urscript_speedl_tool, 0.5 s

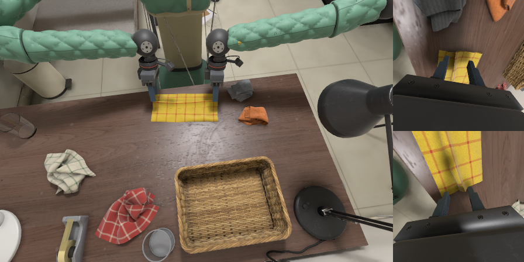R -184 695 463, -1 91 -40, -2 -40 -91, 43. L 67 694 460, -1 91 -41, -2 -41 -91, 43. Base. Camera 740, -1 92 40, 100 1 0

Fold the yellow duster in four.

speedl(in_tool([0.001, -0.004, -0.049, 0.30, 0.01, 0.00]), a=5) # right
rq_move(155) # right
speedl(in_tool([0.001, -0.003, -0.049, 0.30, 0.00, 0.00]), a=5) # left
rq_move(155) # left
set_base([0.000, 0.000, 0.000])
